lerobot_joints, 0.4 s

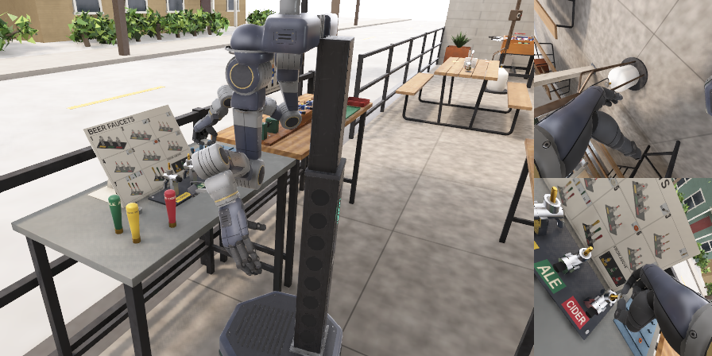R joints 74 28 -108 118 0 -85 29, 399 -162 134, -4 -21 -98, 99 14 -7, 3, tips 18 33 107, 18 58 108, 6 44 64, -10 42 58, -22 41 52. L joints -2 2 93 114 -32 -100 -28, -28 462 138, -58 -43 -69, 5 -87 49, 96, tips 15 12 123, 21 -106 124, 4 -106 125, -13 -107 122, -28 -104 102. Torso joints 735. Base. Camera -269 1202 682, 26 -87 -42, -96 -30 3
{"right_j1.pos": 73.7, "right_j2.pos": 27.7, "right_j3.pos": -107.9, "right_j4.pos": 118.1, "right_j5.pos": 0.1, "right_j6.pos": -85.0, "right_j7.pos": 29.4, "right_grip.pos": 3, "right_thumb_x.pos": 17.6, "right_thumb_y.pos": 32.9, "right_thumb_z.pos": 107.0, "right_index_x.pos": 18.4, "right_index_y.pos": 57.9, "right_index_z.pos": 107.7, "right_middle_x.pos": 6.5, "right_middle_y.pos": 44.4, "right_middle_z.pos": 64.2, "right_ring_x.pos": -10.5, "right_ring_y.pos": 42.0, "right_ring_z.pos": 57.6, "right_little_x.pos": -21.6, "right_little_y.pos": 40.7, "right_little_z.pos": 52.4, "left_j1.pos": -2.4, "left_j2.pos": 2.0, "left_j3.pos": 92.7, "left_j4.pos": 114.0, "left_j5.pos": -32.2, "left_j6.pos": -99.7, "left_j7.pos": -28.0, "left_grip.pos": 100, "left_thumb_x.pos": 15.0, "left_thumb_y.pos": 12.0, "left_thumb_z.pos": 123.1, "left_index_x.pos": 21.1, "left_index_y.pos": -105.7, "left_index_z.pos": 124.2, "left_middle_x.pos": 4.0, "left_middle_y.pos": -106.2, "left_middle_z.pos": 125.3, "left_ring_x.pos": -12.5, "left_ring_y.pos": -106.9, "left_ring_z.pos": 121.5, "left_little_x.pos": -28.1, "left_little_y.pos": -104.4, "left_little_z.pos": 102.2, "t1.pos": 735.1, "forward.pos": 0.0, "left.pos": 0.0, "turn_left.pos": 0.0}

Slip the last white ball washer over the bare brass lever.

{"right_j1.pos": 74.5, "right_j2.pos": 27.9, "right_j3.pos": -108.9, "right_j4.pos": 117.4, "right_j5.pos": 0.0, "right_j6.pos": -83.9, "right_j7.pos": 29.8, "right_grip.pos": 0, "right_thumb_x.pos": 17.8, "right_thumb_y.pos": 37.4, "right_thumb_z.pos": 105.1, "right_index_x.pos": 18.7, "right_index_y.pos": 53.6, "right_index_z.pos": 106.1, "right_middle_x.pos": 6.5, "right_middle_y.pos": 44.5, "right_middle_z.pos": 64.2, "right_ring_x.pos": -10.7, "right_ring_y.pos": 42.2, "right_ring_z.pos": 57.3, "right_little_x.pos": -21.1, "right_little_y.pos": 40.7, "right_little_z.pos": 52.4, "left_j1.pos": -2.5, "left_j2.pos": 2.1, "left_j3.pos": 92.7, "left_j4.pos": 114.1, "left_j5.pos": -32.2, "left_j6.pos": -99.7, "left_j7.pos": -28.0, "left_grip.pos": 100, "left_thumb_x.pos": 15.0, "left_thumb_y.pos": 12.0, "left_thumb_z.pos": 123.1, "left_index_x.pos": 21.1, "left_index_y.pos": -105.7, "left_index_z.pos": 124.2, "left_middle_x.pos": 4.0, "left_middle_y.pos": -106.2, "left_middle_z.pos": 125.3, "left_ring_x.pos": -12.5, "left_ring_y.pos": -106.9, "left_ring_z.pos": 121.5, "left_little_x.pos": -28.2, "left_little_y.pos": -104.4, "left_little_z.pos": 102.2, "t1.pos": 735.1, "forward.pos": -0.1, "left.pos": -0.1, "turn_left.pos": 0.0}
